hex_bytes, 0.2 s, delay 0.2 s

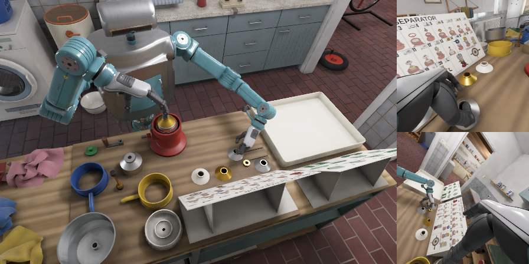R -132 493 459, 17 99 -2, 97 -17 -15, 96, tips 15 -12 123, 21 106 124, 4 106 125. L 216 898 612, -50 87 5, 11 0 99, 20, tips 16 -22 107, 17 -70 108, 6 -44 74. Base. Camera 1767, 3 79 61, 100 -4 0

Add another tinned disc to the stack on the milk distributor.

8008008008008008000008008008008008008008008008007FD7FE80B800800800B9D800800800800800800800800800800800800
